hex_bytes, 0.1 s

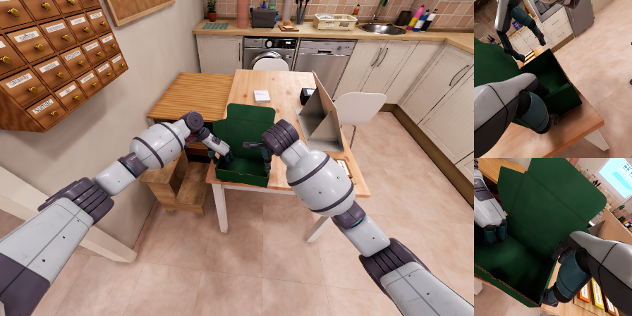R 133 563 500, 5 100 -2, 15 1 99, 80, tips 21 7 154, 30 107 155, 6 108 155. L -79 664 561, 1 100 0, -99 1 16, 4, tips 22 -48 151, 30 -72 153, 6 -74 153. Base. Head 4 48. Camera 1425, 0 74 67, 100 0 0

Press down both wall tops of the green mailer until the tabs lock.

7D18368097F47F98315E58017ED8007FF7DB8008007E2800800800800800800800FFF800800800800800800800800800800800800800800
